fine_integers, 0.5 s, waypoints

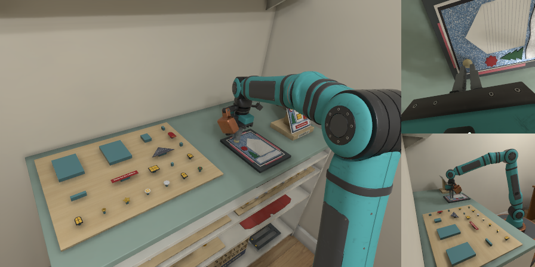R 546 -503 825, 0 0 -100, -92 39 0, 10. Camera 247 365 1417, 40 -73 -55, -85 -52 8
54581,-50323,82505,17397,-26115,1,993

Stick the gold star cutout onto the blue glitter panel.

59353,-32392,84479,17420,-26137,52,3400
